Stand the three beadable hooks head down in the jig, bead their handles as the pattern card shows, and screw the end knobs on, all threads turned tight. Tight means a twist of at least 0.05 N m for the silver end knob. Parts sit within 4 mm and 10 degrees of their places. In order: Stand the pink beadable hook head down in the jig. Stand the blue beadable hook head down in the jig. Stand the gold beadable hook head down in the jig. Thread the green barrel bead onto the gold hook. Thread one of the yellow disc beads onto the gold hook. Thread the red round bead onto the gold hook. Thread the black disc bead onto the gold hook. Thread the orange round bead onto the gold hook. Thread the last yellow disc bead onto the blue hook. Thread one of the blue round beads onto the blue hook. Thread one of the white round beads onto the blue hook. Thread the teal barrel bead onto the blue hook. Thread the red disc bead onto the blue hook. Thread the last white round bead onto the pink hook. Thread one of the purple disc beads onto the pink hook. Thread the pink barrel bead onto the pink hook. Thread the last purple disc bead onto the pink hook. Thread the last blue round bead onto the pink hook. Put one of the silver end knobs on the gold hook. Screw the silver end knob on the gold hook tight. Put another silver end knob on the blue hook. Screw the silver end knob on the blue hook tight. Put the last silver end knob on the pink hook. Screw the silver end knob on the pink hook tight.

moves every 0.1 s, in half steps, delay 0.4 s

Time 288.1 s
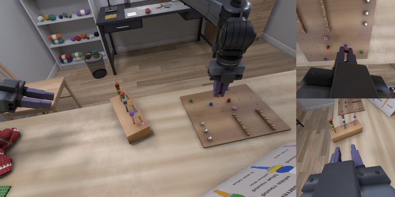C546 R413582332583552520524500403030e322479342 L553602349500600500400501508012e518524424

L410464480498494501500
L407464479498494501500
L409464478501492502500
L409466478501492502500
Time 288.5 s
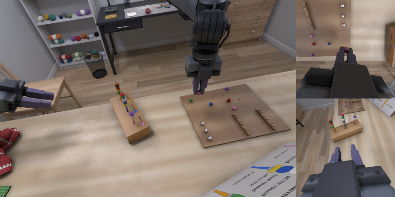C546 R413582332583552520524500403030e322479342 L533594345501600500400501503012e508524426

L407468477500494500500
L407478479500494500500
L403486478
L403498478500494503500
